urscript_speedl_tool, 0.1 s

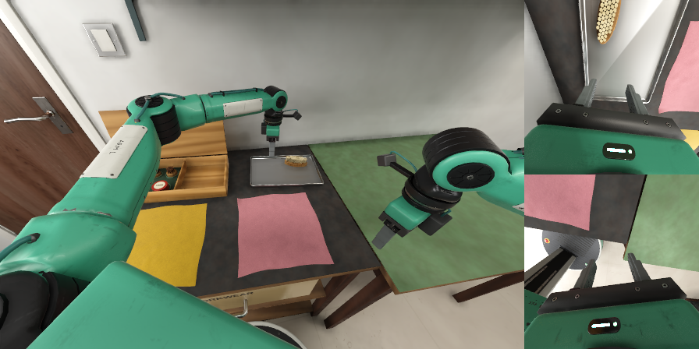R 279 360 200, 0 100 -1, 88 0 48, 60. L 41 421 626, 0 100 0, -5 0 -100, 56. Camera 522, 0 67 74, 100 0 0

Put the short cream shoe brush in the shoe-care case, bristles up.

speedl(in_tool([0.000, 0.000, 0.000, 0.00, 0.00, 0.00]), a=5) # right
rq_move(116) # right
speedl(in_tool([0.235, -0.072, 0.009, -0.06, 0.08, 0.09]), a=5) # left
rq_move(126) # left
